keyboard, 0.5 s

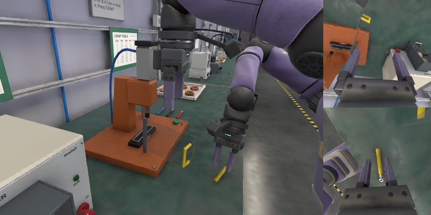R 170 315 408, -21 94 -27, -77 1 64, 26. L 29 114 357, 0 100 0, -30 0 -95, 68. Camera 360, 1 36 93, 100 -3 0

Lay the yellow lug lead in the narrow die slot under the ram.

R> f24 w1 e1
